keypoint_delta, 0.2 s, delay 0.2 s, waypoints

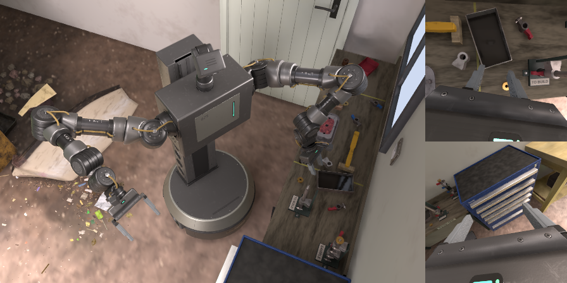R -279 1227 463, 64 52 -56, -69 6 -72, 110. L 404 1468 805, 35 89 -29, -62 0 -78, 49. Base. Camera 1560, -3 84 54, 100 4 0

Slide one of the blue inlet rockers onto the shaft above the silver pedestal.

R501499501499501499499500500 L538509538505501502503500504 B500500500
